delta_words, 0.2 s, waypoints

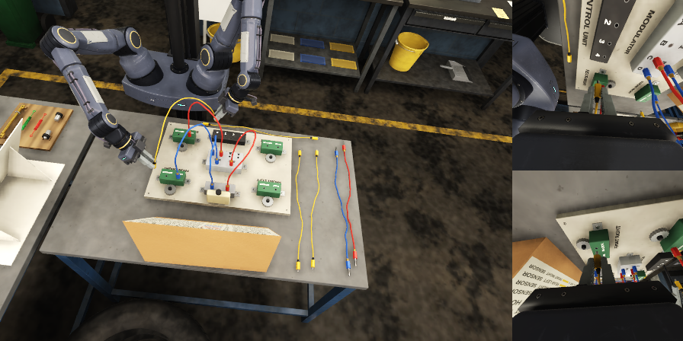R -291 1000 698, 60 80 -9, 14 0 99, 12. L -63 968 936, -52 85 -5, 9 0 -100, 12. Base. Camera 1108, 9 82 57, 99 -10 0

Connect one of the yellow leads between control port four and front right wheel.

R right 19 down 4 near 3 tipnear 1 cw 7 tipright 5 close 12 L right 10 down 24 near 8 tipnear 1 cw 2 tipleft 8 close 12 B500500500
